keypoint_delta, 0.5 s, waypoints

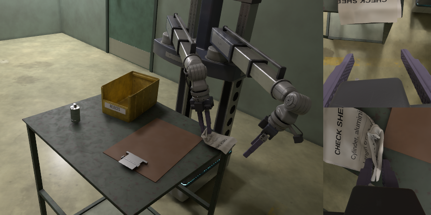R 229 599 952, 28 95 -13, -86 31 41, 15. L 375 591 840, -34 91 22, 55 0 84, 78. Camera 623, 4 47 88, 100 -9 0

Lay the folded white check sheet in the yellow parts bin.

R499500500489504506514496494 L500500500
